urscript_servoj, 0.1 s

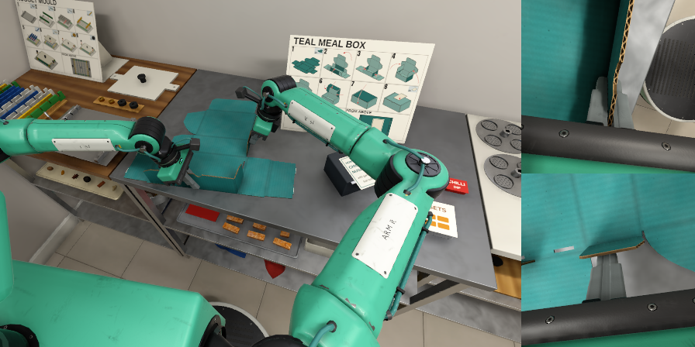R joints 83 33 -86 84 -82 72 -40, 669 -96 918, 1 38 -93, 100 -3 0, 0. L joints 83 38 -93 116 -94 66 -13, 495 51 886, 1 -34 -94, -100 0 -1, 3. Torso joints 592. Base. Camera 103 -235 1521, 58 13 -80, 17 -99 -3
servoj([1.4572, 0.5694, -1.4974, 1.4642, -1.4275, 1.2646, -0.6914]) # right
rq_move(255) # right
servoj([1.4557, 0.6594, -1.6253, 2.0164, -1.6423, 1.1549, -0.2245]) # left
rq_move(249) # left
set_torso([0.592])
set_base([0.000, 0.000, 0.0000])

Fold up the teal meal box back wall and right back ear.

servoj([1.5101, 0.4599, -1.5757, 1.4150, -1.4655, 1.3018, -0.6040]) # right
rq_move(254) # right
servoj([1.4473, 0.6537, -1.6313, 2.0080, -1.6393, 1.1530, -0.2310]) # left
rq_move(255) # left
set_torso([0.588])
set_base([0.000, 0.000, 0.0002])
